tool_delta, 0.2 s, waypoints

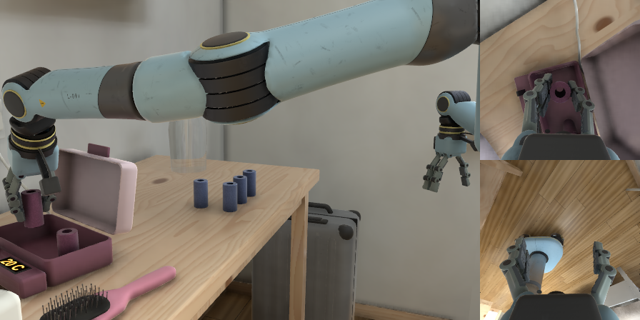R 567 380 1316, 2 100 -5, 92 0 40, 104. L -357 271 823, -26 87 41, 84 -1 55, 29. Camera 351, 0 22 97, 100 0 0

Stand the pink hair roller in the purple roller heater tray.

R500500500 L485501529502501498471
